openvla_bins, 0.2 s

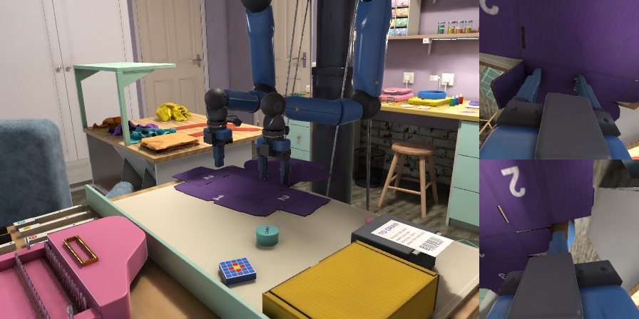R -71 12 1341, 3 96 29, -76 -16 63, 0. L 106 54 1192, 3 96 29, -76 -16 63, 70. Base. Camera 423, -3 -96 -29

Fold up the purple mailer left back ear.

131 132 128 128 128 128 0 128 128 128 128 128 128 189 128 128 128
